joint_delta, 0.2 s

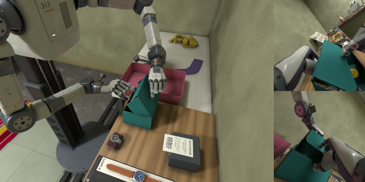R joints -3 14 -67 101 -95 -68 96, 404 19 917, 86 0 -51, 51 0 86, 43, tips 15 7 124, 15 86 126, 7 44 74, -10 40 66, -22 39 59. L joints 80 38 -118 93 22 16 49, 523 10 947, 13 -48 -87, -21 84 -50, 6, tips 14 -31 124, 16 -61 125, 6 -43 75, -10 -40 66, -21 -39 60. Torso joints 799. Base. Camera 613 -511 1443, -23 71 -66, 95 31 1

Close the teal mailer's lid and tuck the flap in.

R498505498500498500506501t500500500i500501500m500500499r500500500l501500499 L527534500579502458505499t503500501i499499500m500500500r500500500l500500500 B500500500
